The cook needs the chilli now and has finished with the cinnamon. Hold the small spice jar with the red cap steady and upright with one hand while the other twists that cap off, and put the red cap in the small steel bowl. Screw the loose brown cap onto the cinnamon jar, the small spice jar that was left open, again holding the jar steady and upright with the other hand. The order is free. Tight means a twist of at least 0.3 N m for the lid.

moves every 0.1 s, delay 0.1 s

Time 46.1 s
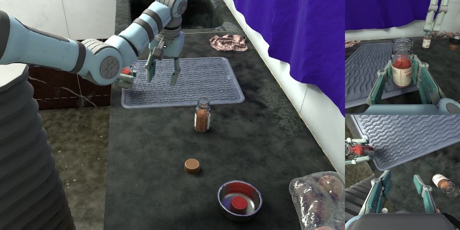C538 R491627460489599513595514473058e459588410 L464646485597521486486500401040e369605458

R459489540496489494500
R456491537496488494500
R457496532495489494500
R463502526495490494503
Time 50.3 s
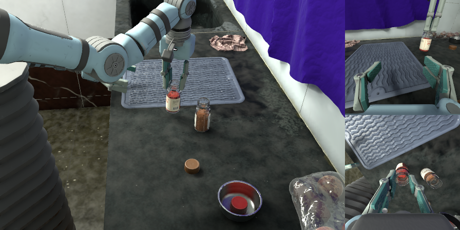C538 R501629452495600507594507466032e463586406 L464646485597521486486500401100e369605458

R522499450
R525500452498498500500
R529500455497494499500
R534500458497490498500
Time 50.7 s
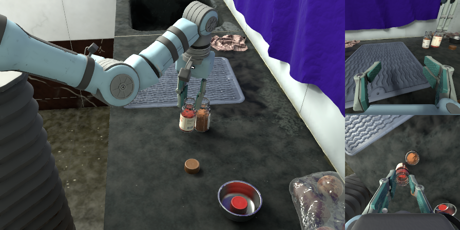C538 R513629428495600507593507464032e471590389 L464646485597521486486500401100e369605458

R537501462497486497500
R539502465497483496500
R534503473497484495500
R525505481497488495500
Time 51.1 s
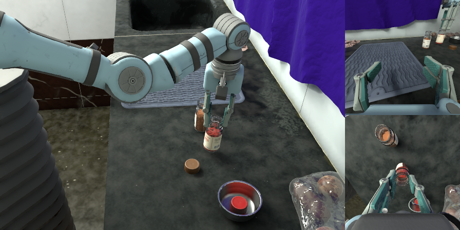C538 R529630411496600502599504484032e478582382 L464646485597521486486500401100e369605458

R514508489498493497500
R505509497
R501508501
R500504502
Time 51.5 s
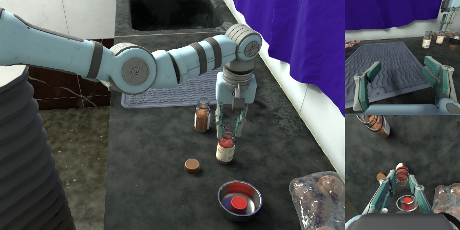C538 R535634407499600500600501493032e480578383 L464646485597521486486500401100e369605458

R500502501500500499528
hold
hold
hold
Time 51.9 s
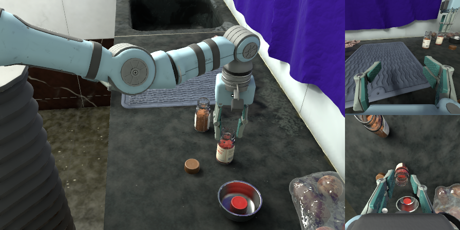C538 R535635407500600500600500493041e480578383 L464646485597521486486500401100e369605458

hold
hold
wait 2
R500495500
R499489501
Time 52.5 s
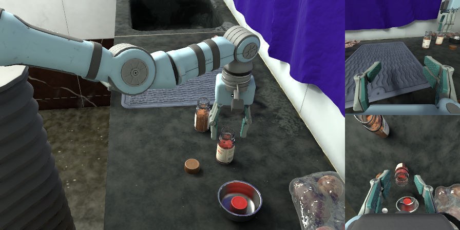C538 R535635407500600500600500493060e480578383 L464646485597521486486500401100e369605458

R497480504501502500500
R494474508502506499503
R487480519506514497500
R480491529510520495506
